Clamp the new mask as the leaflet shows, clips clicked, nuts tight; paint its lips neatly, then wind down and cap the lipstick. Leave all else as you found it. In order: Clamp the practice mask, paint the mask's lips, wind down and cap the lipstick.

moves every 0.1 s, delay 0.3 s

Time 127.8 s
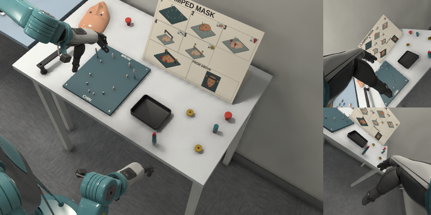C558 R480758339500600500573500569096t515488623i521606624m504606625e441737258 L449713422500600500427500431096t515512623i521394624m504394625e375676452

hold
Lt500501499i500498499
Lt500508497i500491496m500495498
Lt499515492i500485491m500486492
Lt499520487i500478485m500483488
Lt500517487m500485488
Lt499510490i500489490m500491492
Lt501505495i500495494m500492494
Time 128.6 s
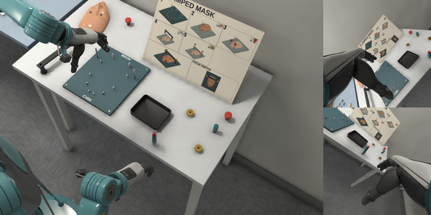C558 R480758339500600500573500569096t515488623i521606624m504606625e441737258 L449713422500600500427500431096t515519620i521389622m504389623e375676452

hold
Lt501501499
hold
Ri501500500
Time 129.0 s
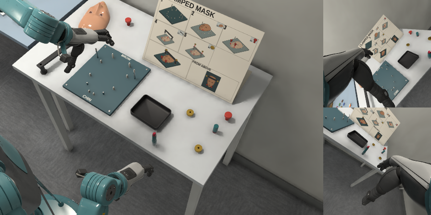C558 R480758339500600500573500569096t515488623i521606624m504606625e441737258 L449713422500600500427500431096t514536607i521371609m504373611e375676452

Ri502500500m501500500
Rm502500500
Rm502500500
hold
Ri501500500
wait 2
B503502500
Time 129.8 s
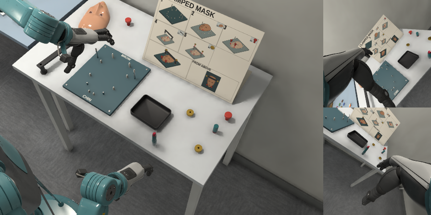C558 R480758339500600500573500569096t515488623i524605624m506606625e441737258 L449713422500600500427500431096t516536606i521371607m504370609e375676452

B512506500
B524512500
B536518500
B545523500
B551526500
B554527500
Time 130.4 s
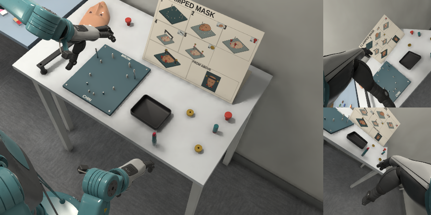C558 R483758346500600500573500569096t515488623i524605624m506606625e445737268 L451712429500600500427500431096t516536606i521371607m504370609e378676462

B554527500
B552526499
B548524499
B541521500
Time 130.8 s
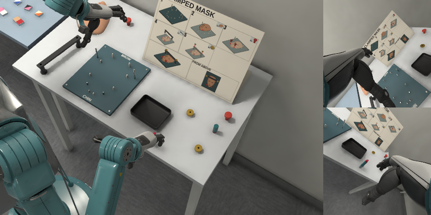C558 R492758370500600500573500569096t515488623i524605624m506606625e454737293 L460713454500600500427500431096t516536606i521371607m504370609e387676487

B531516500
B520510500
B508504500
hold
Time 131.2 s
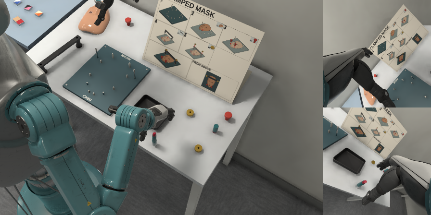C558 R500758392500600500573500569096t515488623i524605624m506606625e461737312 L468713475500600500427500431096t516536606i521371607m504370609e394676506

hold
hold
hold
hold
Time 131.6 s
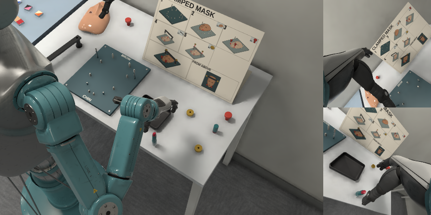C558 R501758395500600500573500568096t515488623i524605624m506606625e461737314 L469713479500600500427500431096t516536606i521371607m504370609e395676508

hold
hold
hold
hold
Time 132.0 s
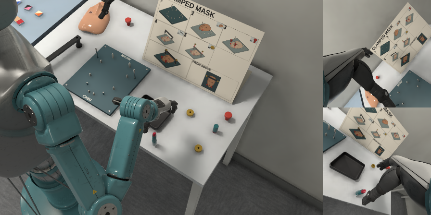C558 R501758395500600500573500569096t515488623i524605624m506606625e461737314 L469713478500600500427500431096t516536606i521371607m504370609e395676508

L500501500
R501500500 L500502500
R501501500 L500502500
hold
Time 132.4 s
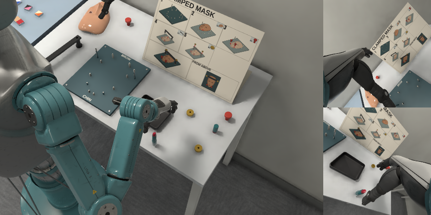C558 R501758395500600500573500569096t515488623i524605624m506606625e461737314 L469713478500600500427500431096t516536606i521371607m504370609e395676508

R500500500
hold
hold
hold
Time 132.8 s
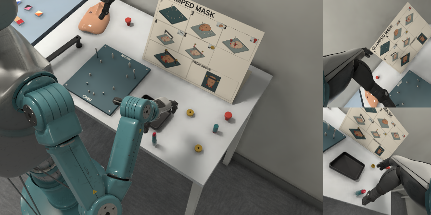C558 R501758395500600500573500569096t515488623i524605624m506606625e461737314 L469713478500600500427500431096t516536606i521371607m504370609e395676508

R508497503500498500500t500505501i500491501m500494500 L494506512498491502500t500495504i500505504m500505504
R518494506500496500500t500510501i500486501m500489500 L488512526495480505500
R530490510500493500500t500512501i500486501m500488500 L483518538493471507500t500496504i500504504m500505504e491500506
R539487513500491500500t500513500i500489500m500488500 L480521545493465508500t499497503i500504503m500505504e488491507
R544485514500490500500t500512500i500489500m500488500 L477521548495462508500i500504504e490487505
R546484515500490500500t500512500i500489500m500488500 L476521548497461507500t500497502e491490504
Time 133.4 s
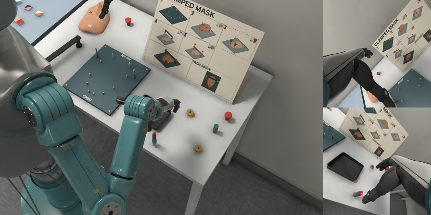C558 R506756396500600500570500571086t515495624i524594626m506599625e468735317 L466717485496600495442493419096t516533610i521375611m504374612e393677510

R546484515501490500500t500513500i500490500m500488500 L476521548499461506500t500497502e495492502
R546485515501490500500i500495500m500495500 L477522547500461505500t501500500i500502500m500501500e496493501
R547484515500490499500t500503500i500497500m500495500 L477521547502461505500t500495503i500506502m500503501e499498500
R546484515500489499500t500502500m500496500 L476521546505461505500t500499501i501500500m500500501e503500498
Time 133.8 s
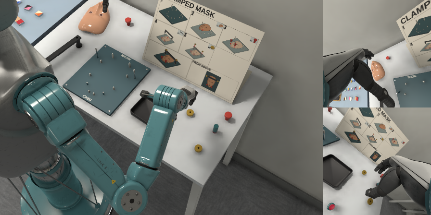C558 R522751402500600499560501580061t515508624i524582626m506586625e481730322 L457725502491598484487483402096t515530612i521378614m504378615e390674512

R546485515501489500500t500504499i500496499m500496499 L476522546507462504500t500498502i500502502m500501501e505506498
R546484515501490500500t500501500i500499500m500498500 L477521546509462503500t500493504i500505503m500503501e506512497
R545485514500490499500t500504500i500498500m500498500 L476522545510462503500t500501499i500498499m500499500e510519496
R543486514500491499500t500499500i500501500m500500501 L477521544511464503500m500499499e514522493
